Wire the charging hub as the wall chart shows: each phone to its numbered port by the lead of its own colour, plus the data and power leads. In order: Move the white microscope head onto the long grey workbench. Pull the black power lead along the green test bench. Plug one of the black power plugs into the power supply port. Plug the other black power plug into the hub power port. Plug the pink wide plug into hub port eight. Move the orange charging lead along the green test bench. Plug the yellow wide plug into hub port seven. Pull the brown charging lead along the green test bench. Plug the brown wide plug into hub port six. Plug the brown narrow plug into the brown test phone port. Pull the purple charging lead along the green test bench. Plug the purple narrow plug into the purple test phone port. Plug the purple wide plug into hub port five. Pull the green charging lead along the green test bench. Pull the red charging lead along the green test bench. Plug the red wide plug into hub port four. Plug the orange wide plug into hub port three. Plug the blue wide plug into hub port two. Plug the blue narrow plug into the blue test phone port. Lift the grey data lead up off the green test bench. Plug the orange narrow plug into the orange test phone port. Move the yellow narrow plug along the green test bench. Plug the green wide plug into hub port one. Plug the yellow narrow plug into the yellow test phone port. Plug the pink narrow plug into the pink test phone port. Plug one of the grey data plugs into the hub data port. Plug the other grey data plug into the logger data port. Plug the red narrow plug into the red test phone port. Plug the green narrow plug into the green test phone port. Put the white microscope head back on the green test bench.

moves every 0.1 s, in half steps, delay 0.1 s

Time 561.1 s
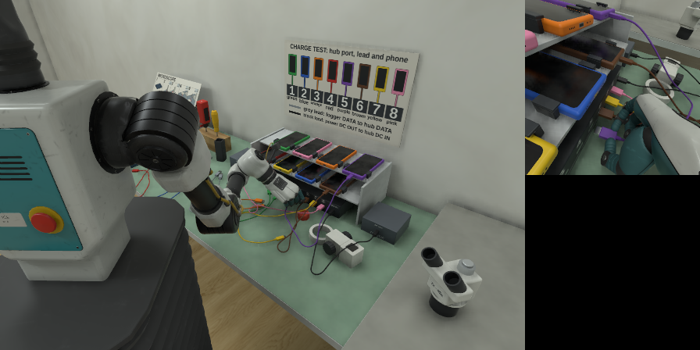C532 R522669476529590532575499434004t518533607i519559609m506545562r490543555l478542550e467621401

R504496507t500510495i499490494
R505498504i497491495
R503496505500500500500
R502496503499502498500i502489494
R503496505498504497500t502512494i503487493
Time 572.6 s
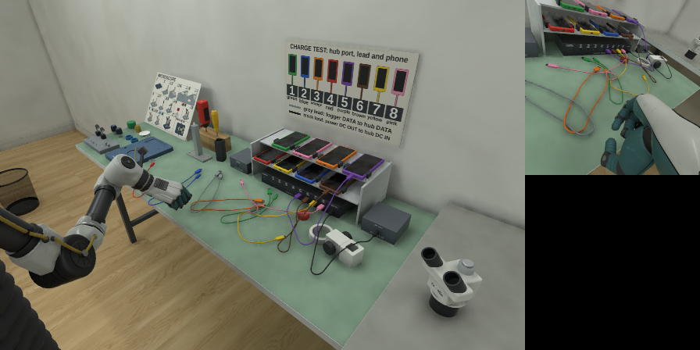C532 R426656460508595530600494493005t518533606i518562608m506543574r490540566l478539560e387625368

R563496482494466502500
R563498482494464502500
R558498483494466502500
R558498483493466500500
R557498484493466500500
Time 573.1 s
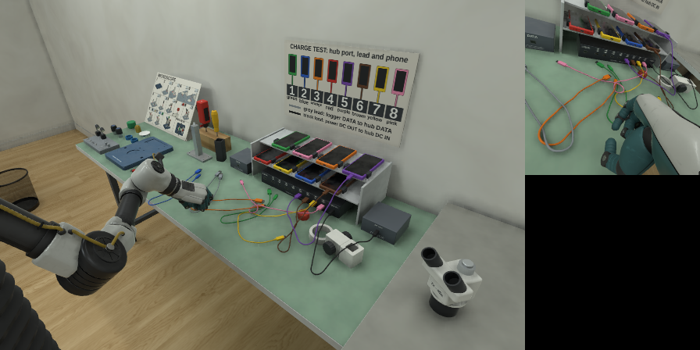C532 R442657455497597524597497525005t518533606i518562608m506543574r490540566l478539560e412613356

R554498483496466501500
R554500483496464501500
R554502483494464499500
R550504486494466499500
R546508486496468501500
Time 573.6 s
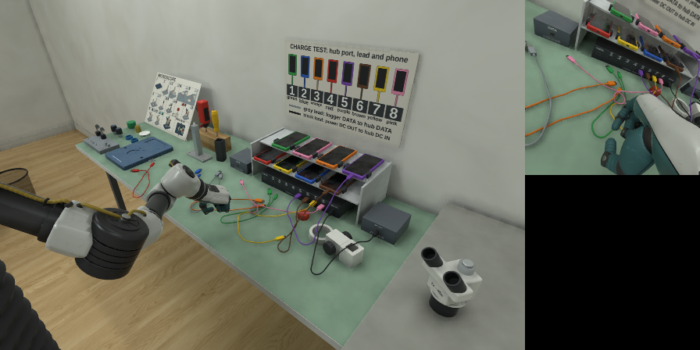C532 R457658451490598517583499556005t518533606i518562608m506543574r490540566l478539560e430594350

R540514488497472499500
R528516491499480498500
R513510494500488500500
R503500498500496500500
R499496498
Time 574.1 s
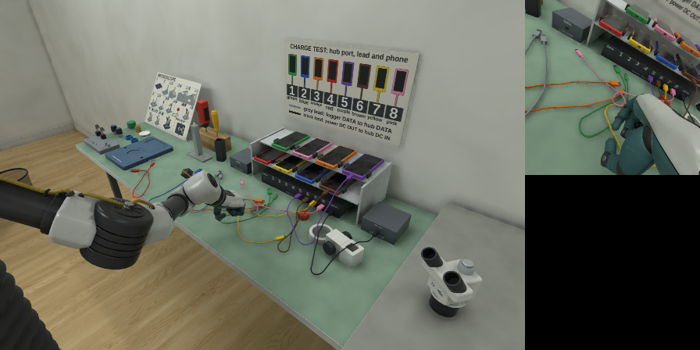C532 R465662448487598513571500571005t518533606i518562608m506543574r490540566l478539560e434588350

hold
R496500501500502500500i500499500
R487510509499508498500
R476522518499516498500
R470532527500522500500
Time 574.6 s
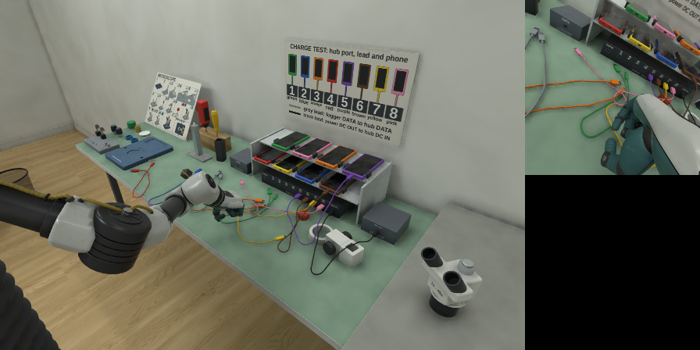C532 R464664450488599513574500568005t518533606i518561608m506543574r490540566l478539560e432592350

R468536528500522500500
R476536518500516500500
R487532509
R497522502
R499514498
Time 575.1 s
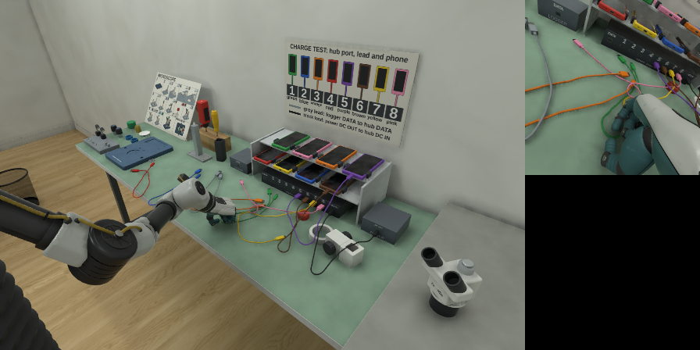C532 R458674455490598514582501557004t518533606i518561608m506543574r490540566l478539560e418607358

R499504498
hold
hold
Rt500504500i501495500
hold
Rt500504500i501495500
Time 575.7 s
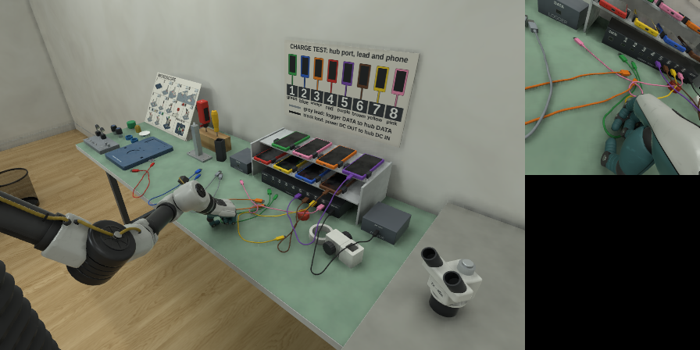C532 R459675455490598514582500557003t518533606i518560608m506543574r490540566l478539560e417609359

Ri500495500
hold
Rt500502500i500496500
Ri501496500
Rt500503501i501496500
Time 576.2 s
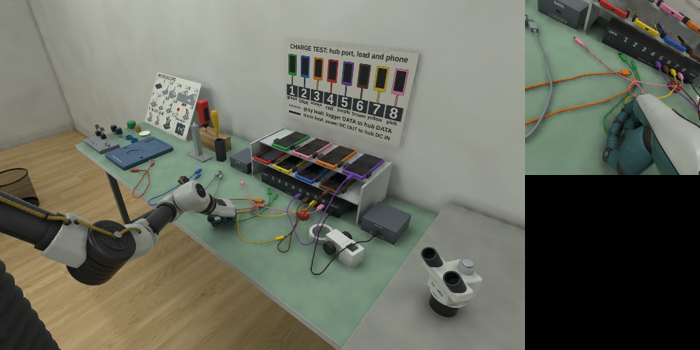C532 R459675455490598514582500557000t518538606i519552608m506543574r490540566l478539560e417609359

Rt500504500i501496499
Rt499500500i500499499
Rt500504497i500495496m500500499r500500499l501500499
Rt500508495i501491494m500500497r500500497l501500497
Rt501512494i502489493
